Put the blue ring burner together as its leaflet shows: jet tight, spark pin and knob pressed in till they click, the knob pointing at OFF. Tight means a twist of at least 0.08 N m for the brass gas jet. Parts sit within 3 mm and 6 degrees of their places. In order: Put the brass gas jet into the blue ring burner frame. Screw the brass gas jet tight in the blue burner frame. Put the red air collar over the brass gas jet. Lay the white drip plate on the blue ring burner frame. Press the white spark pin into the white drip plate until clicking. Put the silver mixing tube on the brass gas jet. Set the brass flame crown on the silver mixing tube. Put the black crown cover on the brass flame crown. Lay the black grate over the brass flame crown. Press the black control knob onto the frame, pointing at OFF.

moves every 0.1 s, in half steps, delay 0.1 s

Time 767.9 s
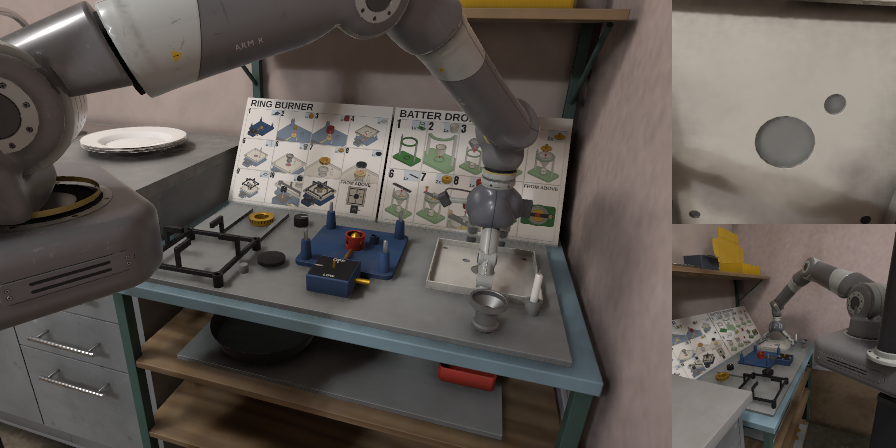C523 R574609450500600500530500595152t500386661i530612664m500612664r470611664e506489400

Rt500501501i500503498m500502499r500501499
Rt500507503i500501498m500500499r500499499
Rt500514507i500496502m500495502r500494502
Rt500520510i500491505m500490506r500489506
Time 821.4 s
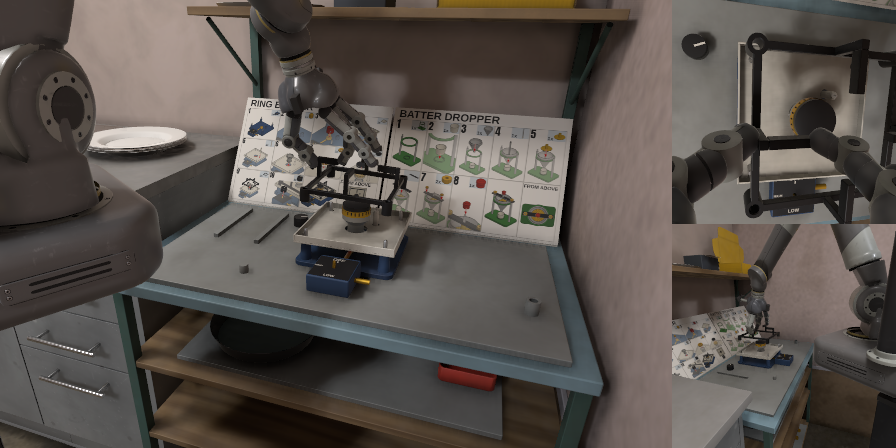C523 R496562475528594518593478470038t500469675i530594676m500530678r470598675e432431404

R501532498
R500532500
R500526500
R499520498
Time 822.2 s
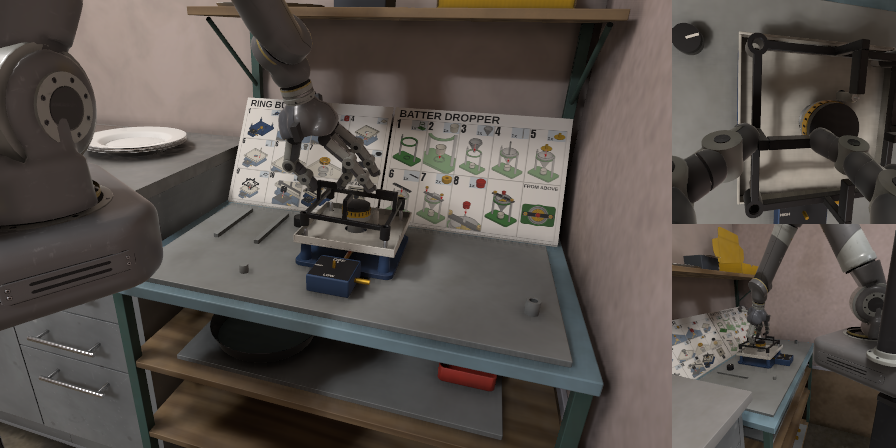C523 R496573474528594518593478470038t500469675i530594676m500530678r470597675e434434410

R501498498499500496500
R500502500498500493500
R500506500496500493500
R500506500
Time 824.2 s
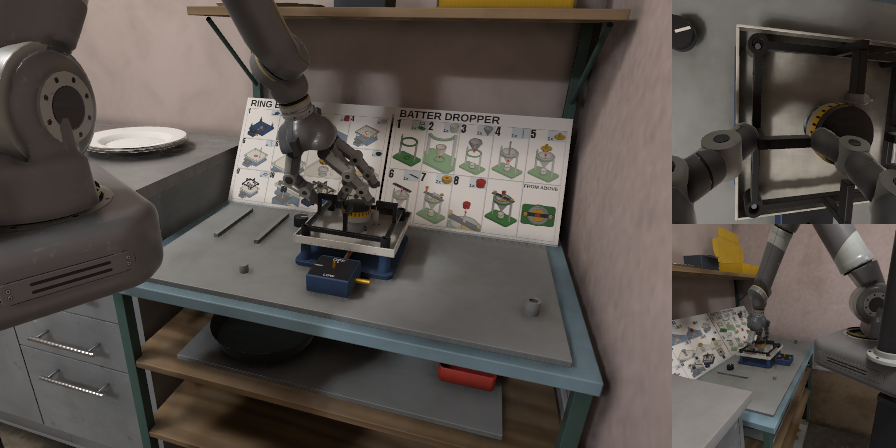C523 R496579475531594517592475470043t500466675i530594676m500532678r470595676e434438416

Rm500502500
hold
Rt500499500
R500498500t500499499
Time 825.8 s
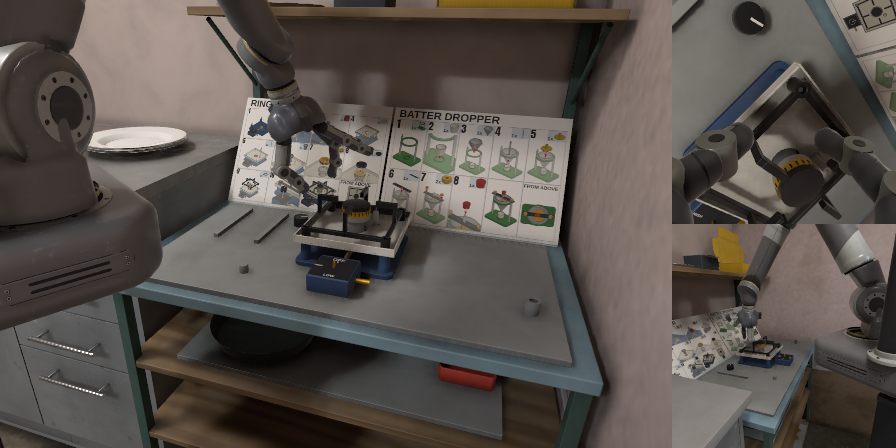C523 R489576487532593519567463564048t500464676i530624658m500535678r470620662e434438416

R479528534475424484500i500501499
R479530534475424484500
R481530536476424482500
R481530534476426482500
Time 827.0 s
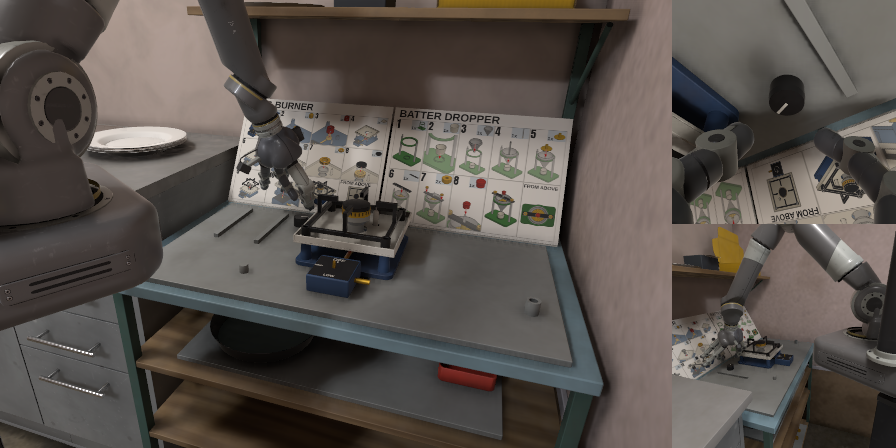C523 R479594504533592522444501583048t500464676i530623658m500535678r470619662e439451432

hold
hold
R502510501t500498500m500502499
R502524501
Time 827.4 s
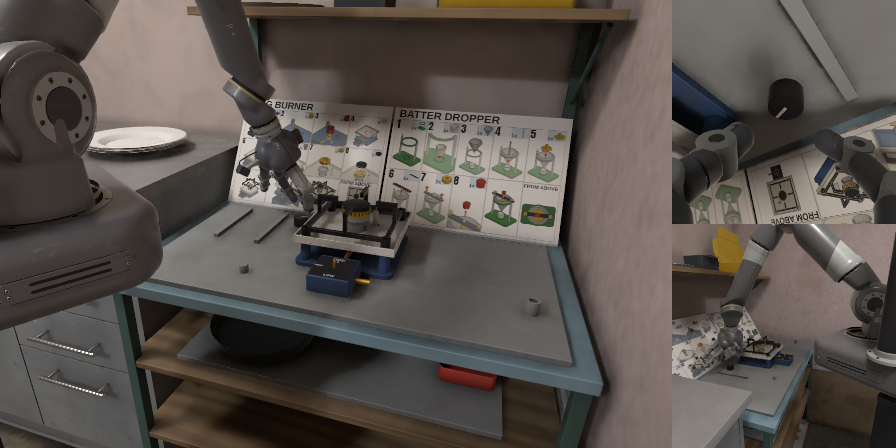C523 R479594504533592522444500583048t500464676i530623658m500535678r470619662e439452433

R502536501t500498500m500501500
R500540500
R500534500
R498522499
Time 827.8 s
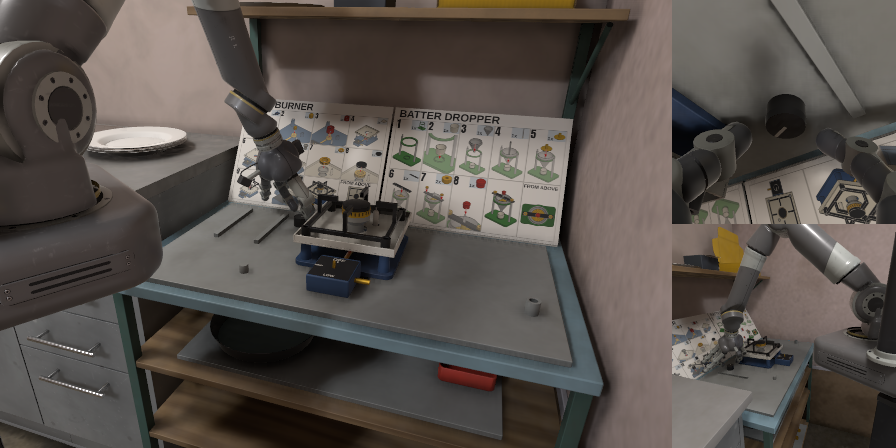C523 R480602505533592522444500583051t500462676i530623658m500536678r470619662e438457438

R500508500
hold
hold
Rt500504500m500496500r500505495
Rt500512500m500488500
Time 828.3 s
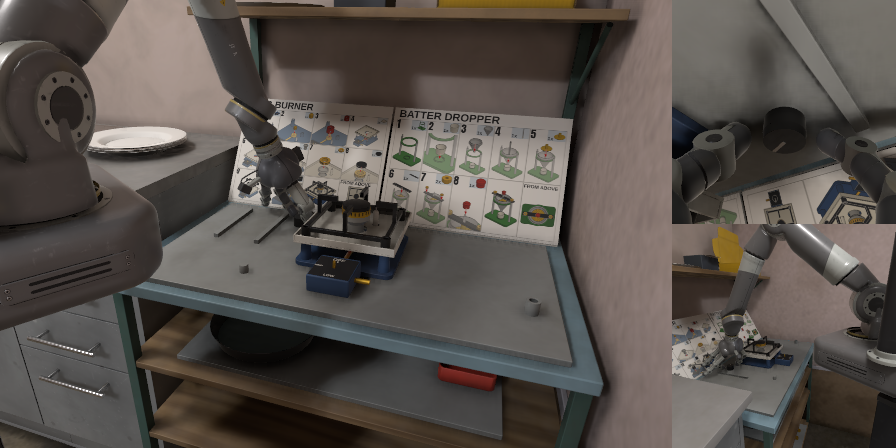C523 R480604505533592522444500583050t500462676i530623658m500535678r470619662e437458439

Rm500488500
Rt500512500m500489500
Rt500506499i500500499m500491498r500504496
Rt500513495i500497502m500478491r500501499
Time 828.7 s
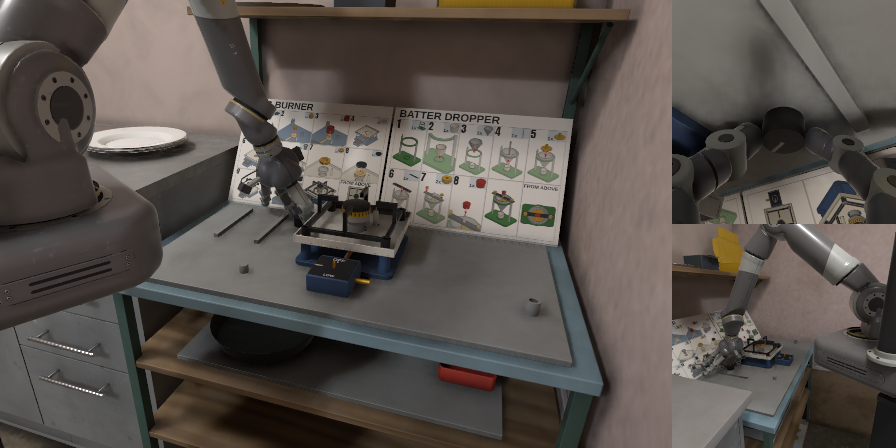C523 R480604505533592522444500583030t500472676i530623659m500526679r470619662e437458439

Rt500521491i500494505m500465483r500498502
Rt500523491i500494505m500464483r500495504
R500498500t500524491i500495504m500463483r500494504
R500486500i500495503r500494504
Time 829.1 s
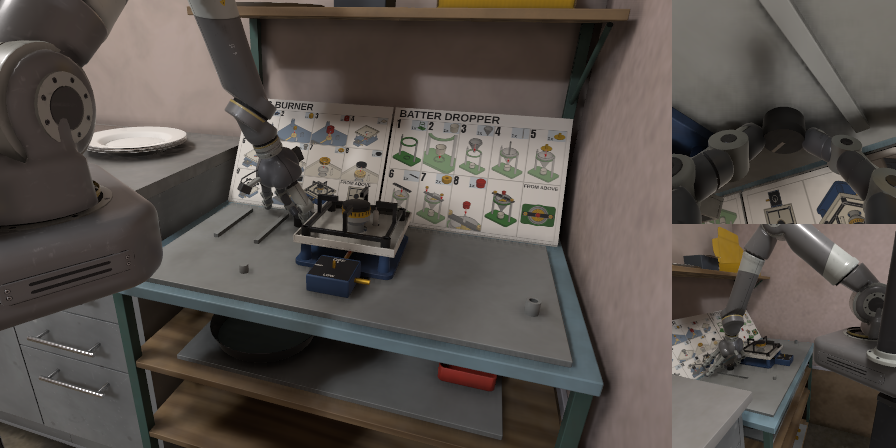C523 R479604505533592522444500583028t500473675i530614666m500524678r470615666e437458439

R500470500i500496503r500495504
R501446498i500497502r500493504
R501426498i500496503
R501418498i500498501
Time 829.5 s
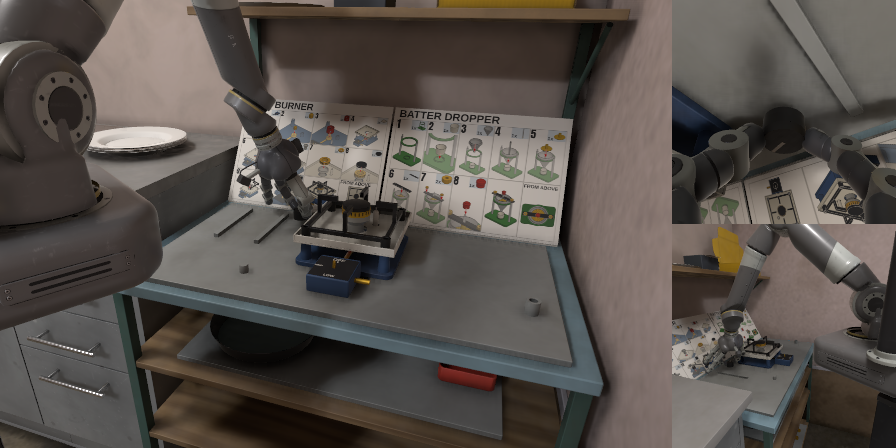C523 R479593504533592522444500583027t500473675i530608670m500524678r470605672e439451432

R502418492r500495503
R508424473r500494503
R514436454499498502500i500497502
R519452445497484503500
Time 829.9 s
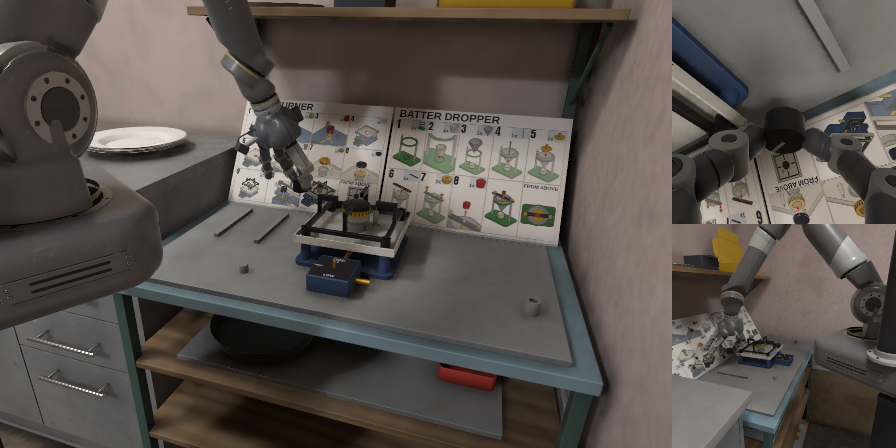C523 R481576499533592523444500583027t500473675i530607671m500524678r470598675e441440418

R522468442495470503500r500497501
R521480444495464503500
R518486447494464505500i500501499r500497501
R515492450496466505500
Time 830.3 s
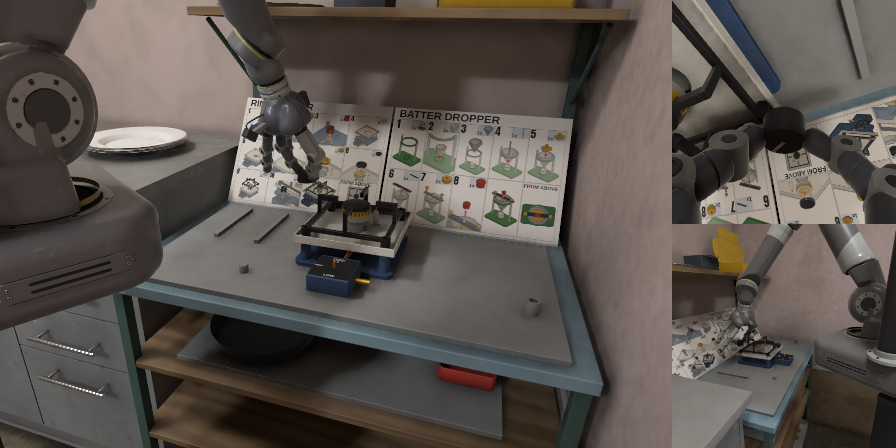C523 R484571488526593526427501568027t500473675i530604673m500524678r470596676e447434403

R516496453497470503500i500500499
R516496453499474502500i500497501
R516496453499474502500i500495502
R517498451499474502500i500494503
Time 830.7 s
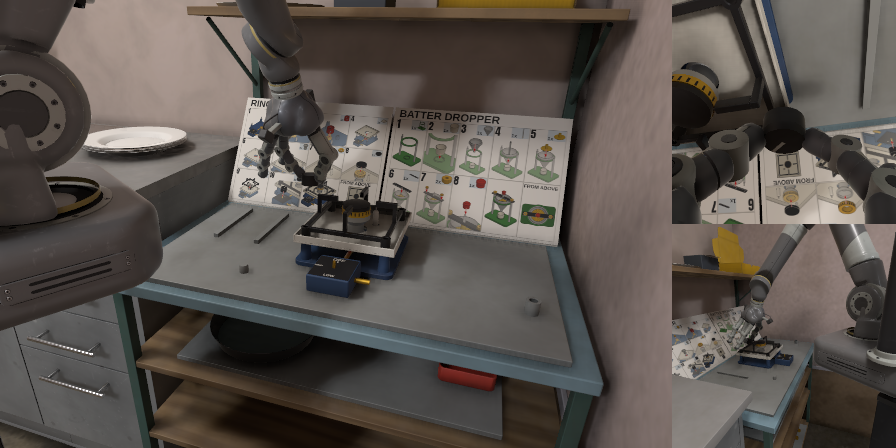C523 R488569476517594530412501548027t500473675i530601673m500524678r470594676e453432392

R516500453499474502500i500494503
R516502453499476502500
R516502453499476502500
R517502451499476502500
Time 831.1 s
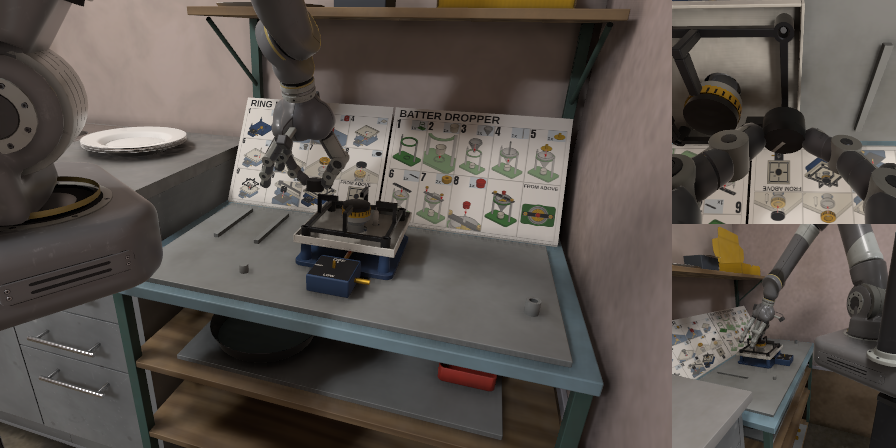C523 R491569466511594533405500530027t500473675i530596676m500524678r470594676e459432380

R516500448501476502500
R516500448502476501500
R517500449502476501500
R517504449504474501500
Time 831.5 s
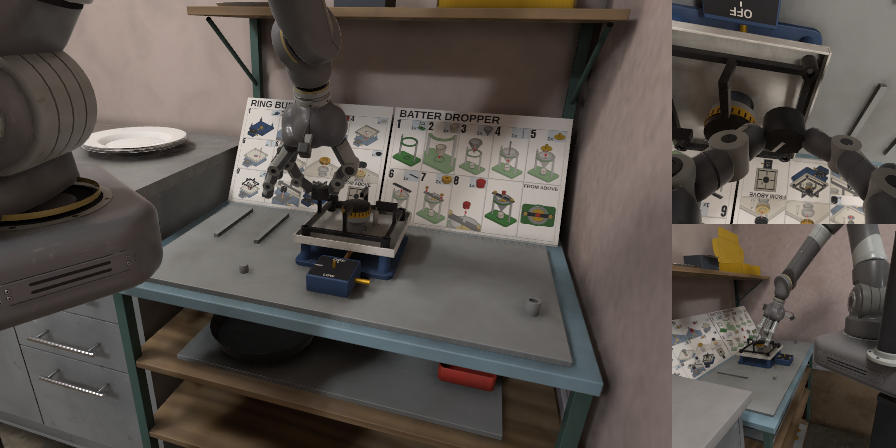C523 R495569454504594535401500512027t500473675i530596676m500524678r470594676e465434367

R519506445504468501500
R520508439504464499500
R519510445506468500500
R513514456506474500500
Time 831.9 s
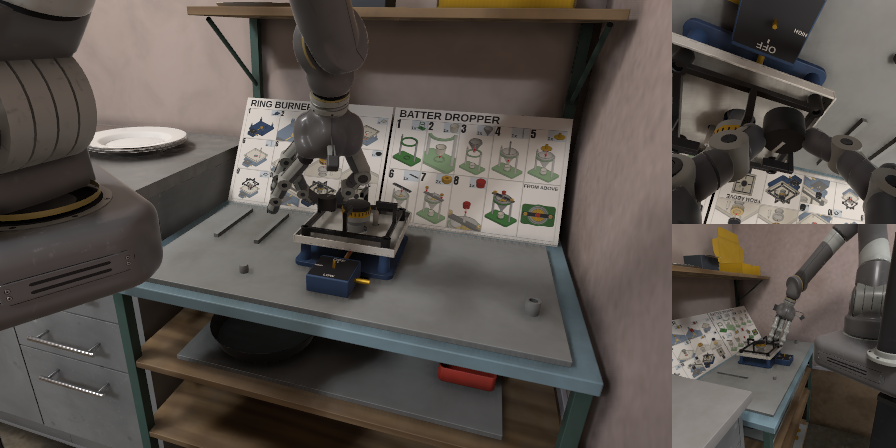C523 R498571443496592538401500489027t500473675i530596676m500524678r470594676e474441348

R512520468504482501500
R507524475500492500500
R506528481
R503530489
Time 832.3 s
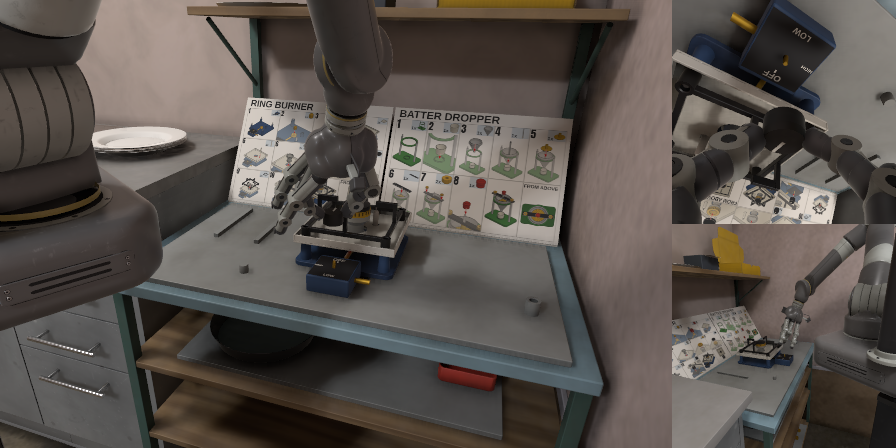C523 R500575436492591540402501478027t500473675i530596676m500524678r470594676e478446341

R502532494
R501532498
R500532500
R500532500
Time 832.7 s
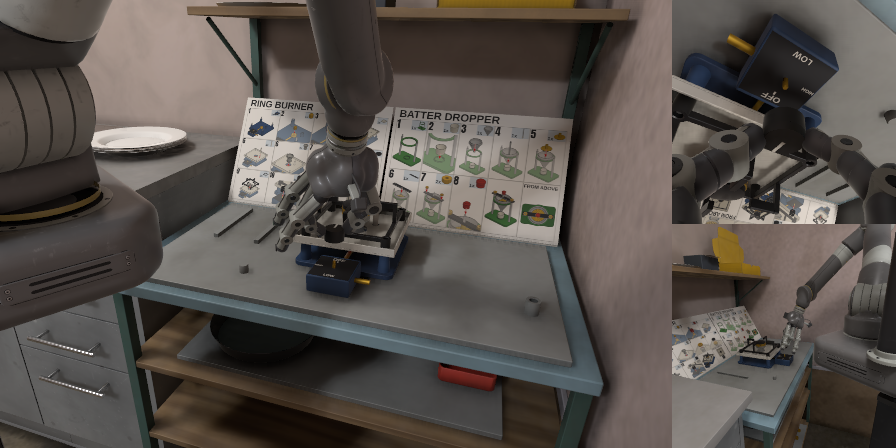C523 R501583435492591540402500478027t500473675i530596676m500524678r470594676e483449343

R501532498
R500528500
R500518500
hold
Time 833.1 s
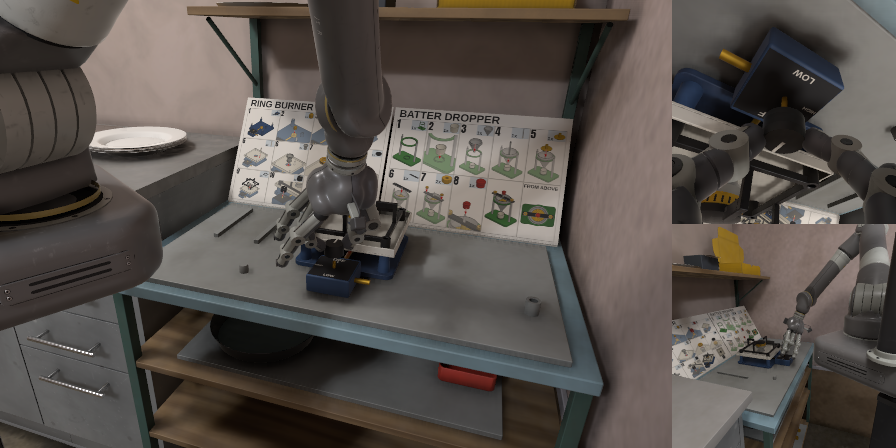C523 R501589435492591539402500479027t500473675i530596676m500524678r470594676e486452346

R499502498
hold
hold
R502502501499496502500
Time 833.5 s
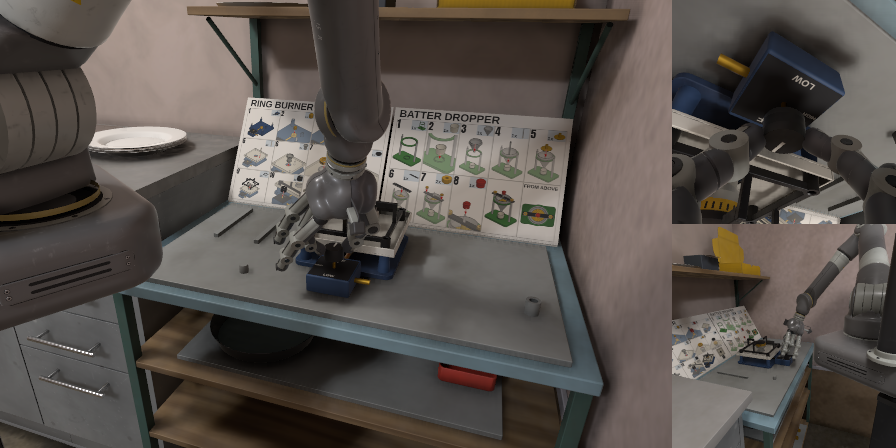C523 R501590435492592539402501479027t500473675i530596676m500524678r470594676e486451346

R502508499499492502500
R502512499
R500512500
R499510502
